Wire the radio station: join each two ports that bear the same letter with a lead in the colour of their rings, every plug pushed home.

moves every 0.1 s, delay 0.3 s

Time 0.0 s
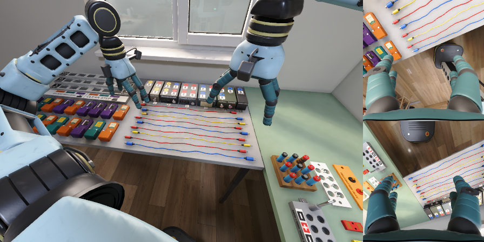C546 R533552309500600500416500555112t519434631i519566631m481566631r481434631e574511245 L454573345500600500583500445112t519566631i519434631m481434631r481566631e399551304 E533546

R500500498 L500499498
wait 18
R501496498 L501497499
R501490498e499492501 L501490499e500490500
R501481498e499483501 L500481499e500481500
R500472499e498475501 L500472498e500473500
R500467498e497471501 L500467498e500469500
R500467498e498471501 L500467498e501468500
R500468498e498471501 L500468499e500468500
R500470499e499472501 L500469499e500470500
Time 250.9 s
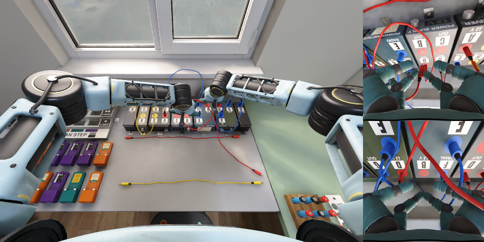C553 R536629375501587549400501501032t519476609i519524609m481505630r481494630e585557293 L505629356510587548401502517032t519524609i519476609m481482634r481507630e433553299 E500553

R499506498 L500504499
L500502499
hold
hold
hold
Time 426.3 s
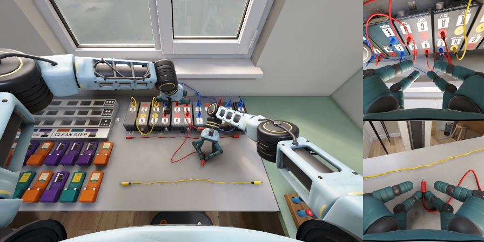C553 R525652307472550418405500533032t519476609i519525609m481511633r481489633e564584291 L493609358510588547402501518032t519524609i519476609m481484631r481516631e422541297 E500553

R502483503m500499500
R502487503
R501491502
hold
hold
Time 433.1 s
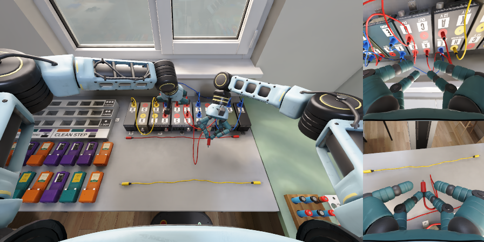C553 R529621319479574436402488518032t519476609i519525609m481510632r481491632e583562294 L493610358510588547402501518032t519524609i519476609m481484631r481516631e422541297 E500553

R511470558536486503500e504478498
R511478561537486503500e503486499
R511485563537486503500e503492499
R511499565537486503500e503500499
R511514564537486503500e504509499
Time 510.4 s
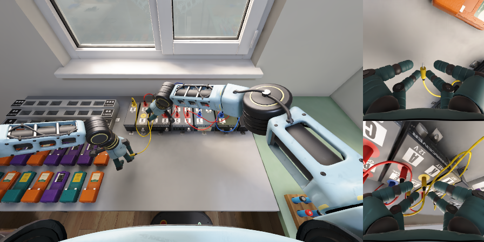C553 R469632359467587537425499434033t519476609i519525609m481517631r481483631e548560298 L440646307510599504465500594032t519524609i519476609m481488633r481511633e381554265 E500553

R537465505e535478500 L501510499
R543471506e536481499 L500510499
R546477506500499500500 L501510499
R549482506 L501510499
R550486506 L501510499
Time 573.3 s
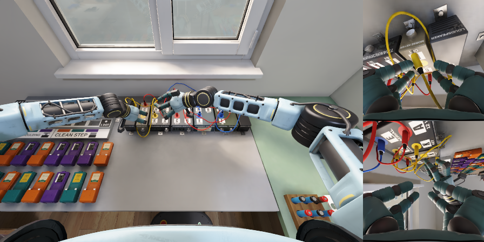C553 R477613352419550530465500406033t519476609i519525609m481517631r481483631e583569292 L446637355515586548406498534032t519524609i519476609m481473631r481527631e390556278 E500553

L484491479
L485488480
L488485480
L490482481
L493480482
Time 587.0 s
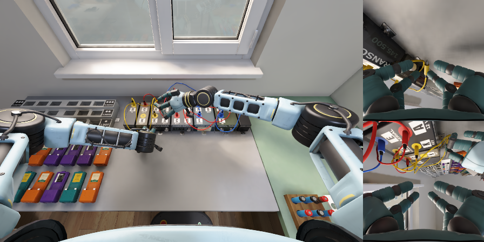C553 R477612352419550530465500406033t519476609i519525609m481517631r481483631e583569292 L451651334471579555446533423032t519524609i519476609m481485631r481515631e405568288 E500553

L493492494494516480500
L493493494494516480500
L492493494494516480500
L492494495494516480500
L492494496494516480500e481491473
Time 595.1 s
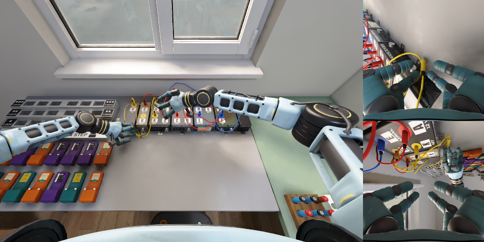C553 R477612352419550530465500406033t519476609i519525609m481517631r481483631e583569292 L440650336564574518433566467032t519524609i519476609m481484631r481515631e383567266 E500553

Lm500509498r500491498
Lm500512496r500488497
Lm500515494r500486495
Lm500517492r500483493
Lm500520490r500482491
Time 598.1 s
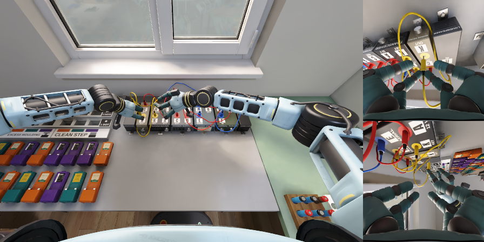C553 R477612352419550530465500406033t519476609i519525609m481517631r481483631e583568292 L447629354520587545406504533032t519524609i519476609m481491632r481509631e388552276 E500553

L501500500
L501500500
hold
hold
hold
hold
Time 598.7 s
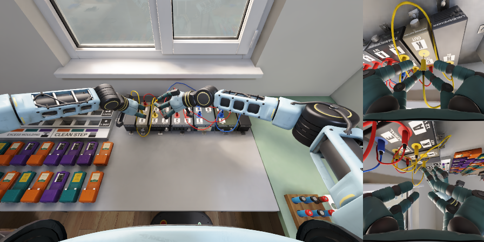C553 R477612352419550530465500406033t519476609i519525609m481517631r481483631e583568292 L448630358519587546406502534032t519524609i519476609m481491632r481509631e391552279 E500553

hold
L500501498503500501500
L500503498506500501500
L500505498507500502500
L501506498507500501500
L501505498
L501504498
L501503498
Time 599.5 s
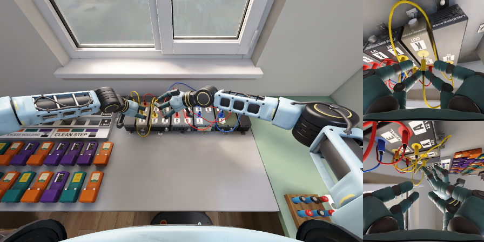C553 R477612352419550530465500406033t519476609i519525609m481517631r481483631e583568292 L447631358518585550406500534032t519524609i519476609m481491632r481509631e390553278 E500553

hold
hold
hold
hold
hold
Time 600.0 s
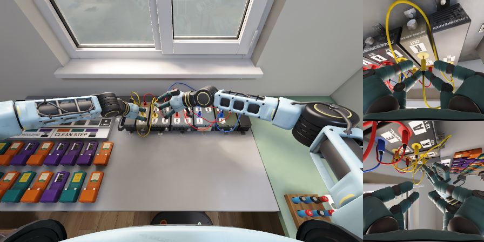C553 R477612352419550530465500406033t519476609i519525609m481517631r481483631e583568292 L447633358518583553406498534032t519524609i519476609m481491632r481509631e390554278 E500553

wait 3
L501500499
L501501500
L501503500
L501503499
L500503499m500503498r500496498
L500504499m500506497r500494497
L500504499m500508495r500492495
L500504498m500512493r500489494
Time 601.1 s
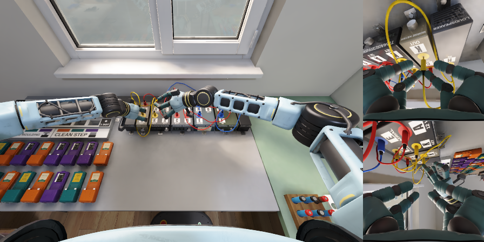C553 R477612352419550530465500406033t519476609i519525609m481517631r481483631e583568293 L448634358518583554406498534032t519524609i519476609m481491632r481509631e390555278 E500553

L500503499m500514492r500487493
L499503500m500517492r500484493
L500503500
L501503500
hold
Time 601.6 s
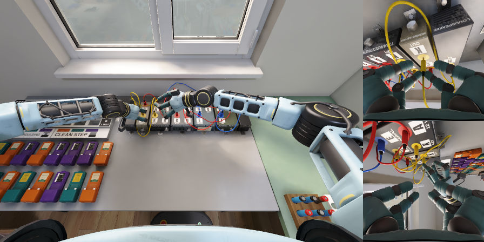C553 R477612352419550530465500406033t519476609i519525609m481517631r481483631e583568293 L447634358518582554406498534032t519524609i519476609m481491630r481509630e390555278 E500553

L501503498
hold
L499503498
hold
hold
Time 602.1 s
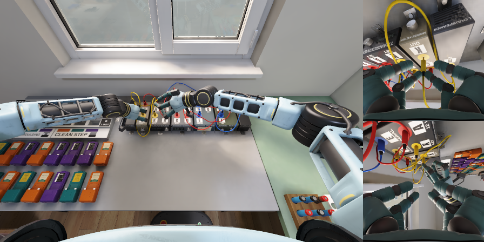C553 R477612352419550530465500406033t519476609i519525609m481517631r481483631e583568293 L448635358518582554406498534032t519524609i519476609m481491630r481509630e390555279 E500553

hold
hold
hold
L500503500
L500504500
L500505500
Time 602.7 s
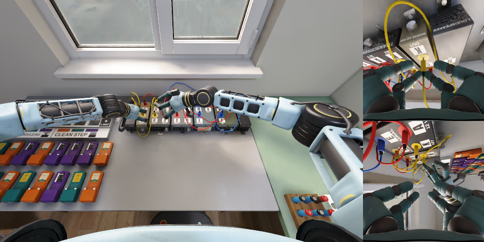C553 R477612352419550530465500406033t519476609i519525609m481517631r481483631e583568293 L447635358518582554406498534032t519524609i519476609m481491630r481509630e390555278 E500553

hold
L500505499
hold
L499504499
hold
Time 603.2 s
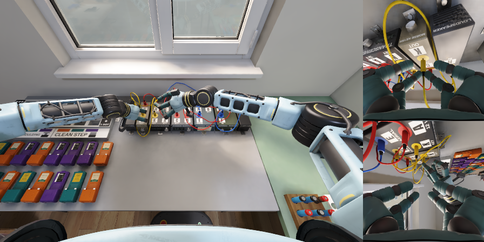C553 R477612352419550530465500406033t519476609i519525609m481517631r481483631e583568293 L447635358518582554406498534032t519524609i519476609m481491630r481509630e390556279 E500553

L500504500
L501504500
L501504499
L501504498
L500504498
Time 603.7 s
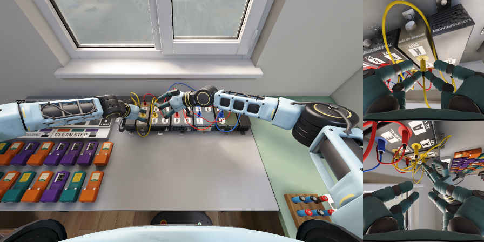C553 R477612353419550530465500406033t519476609i519525609m481517631r481483631e583568293 L447636359518582554406498534032t519524609i519476609m481491630r481509630e390556279 E500553

hold
hold
hold
hold
hold
hold
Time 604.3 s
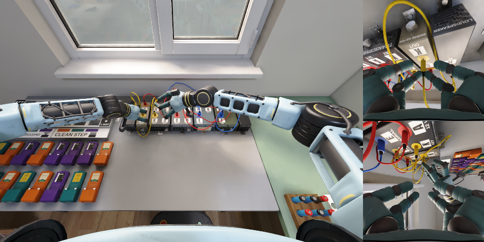C553 R477612353419550530465500406033t519476609i519525609m481517631r481483631e583569293 L447636359518582554406498534032t519524609i519476609m481491630r481509630e390556279 E500553

L499505499
L499506499
L499507499
L499508499
L499509498m500505500r500495499
L499509498m500507500r500493499
L499509499m500510499r500490498
L500508500m500513497r500486496
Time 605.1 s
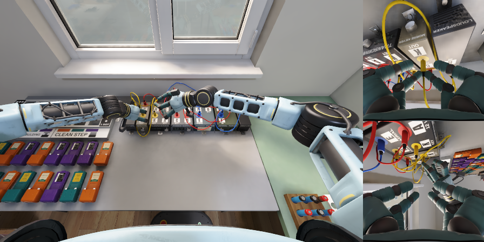C553 R477612353419550530465500406033t519476609i519525609m481517631r481483631e583569293 L447636359518582554406498534032t519524609i519476609m481491630r481509630e390556279 E500553

L500507500m500517494r500482494
L499506499m500520491r500480492
hold
hold
hold
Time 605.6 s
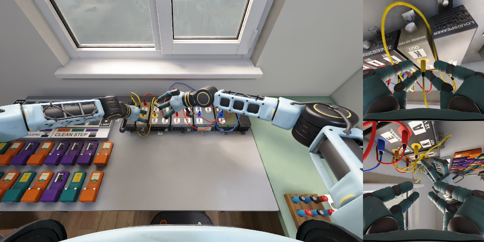C553 R477612353419550530465500406033t519476609i519525609m481517631r481483631e583569293 L447637359518582554406498534032t519524609i519476609m481490633r481509632e391557279 E500553

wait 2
L499507499
L499509498
hold
L498510498m500507495r500496496
Lr500496495
L498510499m500507494
L498509499m500512493r500491494
Lm500516492r500488495
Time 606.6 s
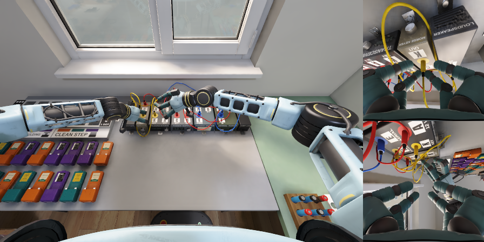C553 R477612353419550530465500406033t519476609i519525609m481517631r481483631e583569293 L447637359518582555406498534032t519524609i519476609m481490633r481509632e390557279 E500553

Lm500520492r500484495
hold
hold
L498506498
L499504498m500505500r500495500
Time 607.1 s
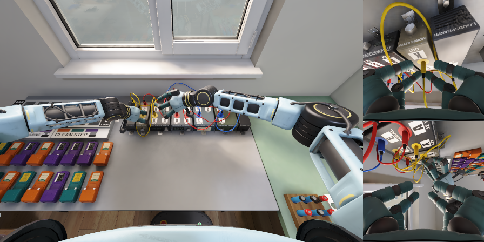C553 R477612353419550530465500406033t519476609i519525609m481517631r481483631e582569293 L447638359518582555406498535032t519524609i519476609m481490630r481510629e391557279 E500553

L499502498m500508499r500492499
L500501498m500512498r500489499
Lm500516495r500486497
Lm500519492r500483494
Lm500519492r500481491
hold
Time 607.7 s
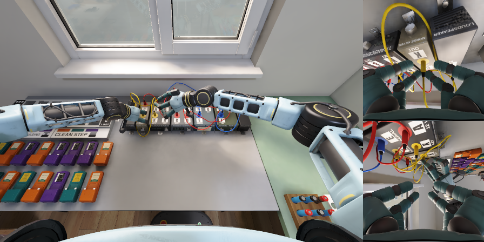C553 R477612353419550530465500406033t519476609i519525609m481517631r481483631e583569293 L447637358518582554406498534032t519524609i519476609m481489632r481510632e391557279 E500553

hold
Lm500492500r500508500
Lm500489500r500512500
Lm500487499r500515500
Lm500489499r500512500
Lm500500499r500501500
Lm500505499r500494499
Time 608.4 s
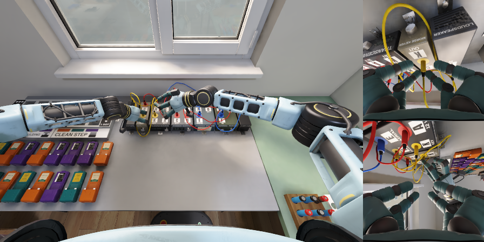C553 R477612352419550530465500406033t519476609i519525609m481517631r481483631e583568293 L447638358518582554406498534032t519524609i519476609m481486633r481513632e391557279 E500553

hold
Lm500505500
Lm500503500r500497499
hold
hold
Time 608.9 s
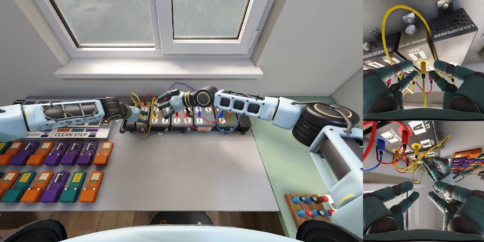C553 R477612352419550530465500406033t519476609i519525609m481517631r481483631e583568292 L447638358518583553406498534032t519524609i519476609m481482631r481518632e391557279 E500553

R508499497 L500495499
R517499495500502499500 L501490498
R535498491498509498500e527477493 L502480497
R551497487495517496500e539466487 L503472495500499500500
R563496482492524495500e547477477 L506465493502495500500
R569495479490530494500e550494467 L509462489503489499500
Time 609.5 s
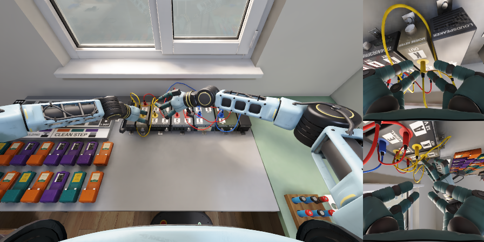C553 R479612352419550530465500406033t519476609i519525609m481517631r481483631e585568292 L447637358518583553406498534032t519524609i519476609m481485631r481516631e391556278 E500553

R573494479490536493500 L512462485504484498500
R576493482490539492500 L515463481504481497500
R578492483490541491500 L517465477504483498500e501491502
R578493483489541491500 L519468474503488498500
R577493483489541491500 L520472470502493499500
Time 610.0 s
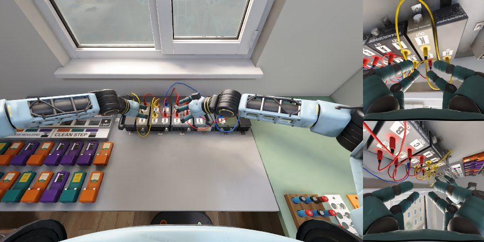C553 R502611346435560548438495422033t519476609i519525609m481517631r481483631e602562282 L449624355513581557403498525032t519524609i519476609m481485631r481516631e388553276 E500553

R575494483489540491500 L520476468
R568495485490534492500 L519481469
R560496487492526493500 L516486473
R546497491495517495500 L512491479
R533498494 L509494485
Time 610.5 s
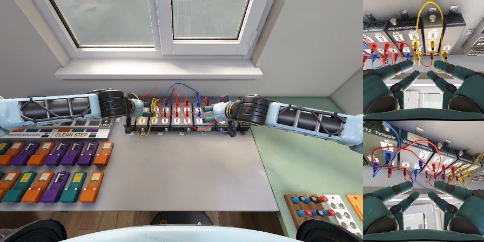C553 R533610340474573563406495467033t519476609i519525609m481517631r481483631e614560269 L456613345506579562400500509032t519524609i519476609m481485631r481516631e388550276 E500553

R520499496 L505497491
R510500497499502499500
hold
L500500498
hold
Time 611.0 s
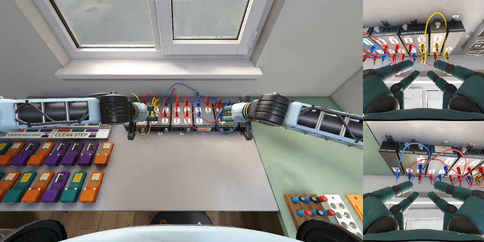C553 R551609337494578562400499491033t519476609i519525609m481517631r481483631e619558262 L461609337505579562400500509032t519524609i519476609m481485631r481516631e388549277 E500553

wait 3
R499499499
R498499500
hold
hold
L500499499
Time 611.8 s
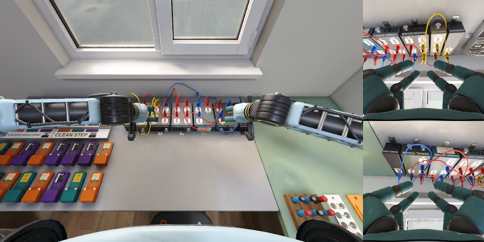C553 R552609336495579561400500491033t519476609i519525609m481517631r481483631e619558261 L461609337505579561400500509032t519524609i519476609m481485631r481516631e388549277 E500553

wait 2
Rt500488511i500515514m500516494r500484494 L500499499t500512511i500484514m500484494r500515494
R500498499t500479520i500523521m500535500r500465500 L500498499t500522520i500472522m500463500r500537500
R500497499t500464520i500538520m500545501r500455501 L500497499t500536520i500462520m500453501r500547501
R500495498i500527512m500537502r500463502 L500496499t500529512i500469510m500461501r500539501
R500495498t500482504i500521503m500523499r500477499 L500495499i500481503r500523499
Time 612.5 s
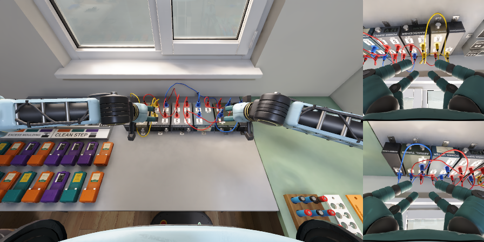C553 R552609337495579561400500491044t519470615i519530616m481523630r481477630e619558262 L462609337505579561400500509043t519529615i519470616m481479630r481521629e388549277 E500553

R500495499t500491500 L499495499t500509500m500490498
R500496499 L499496499
hold
hold
L500499499
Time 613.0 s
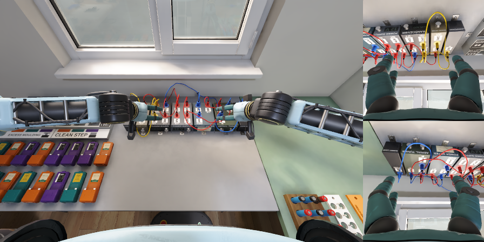C553 R552607336495579561400500491112t519436631i519565631m481565631r481435631e619557262 L462607337505579561400500509112t519565631i519434631m481435631r481565631e388549277 E500553

hold
hold
hold
hold
hold
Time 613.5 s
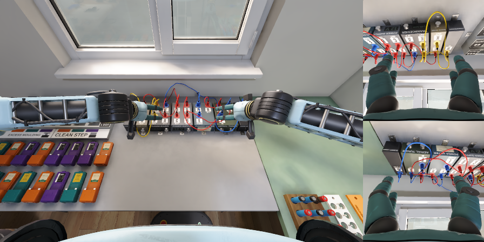C553 R552607336495579561400500491112t519434631i519566631m481566631r481434631e619557261 L462607337505579561400500509112t519566631i519433631m481434631r481566631e388548277 E500553

hold
hold
hold
hold
hold
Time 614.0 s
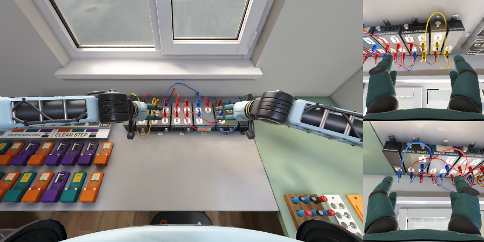C553 R552607336495579561400500491112t519434631i519566631m481566631r481434631e619557261 L462607337505579561400500509112t519566631i519433631m481434631r481566631e388548277 E500553

done
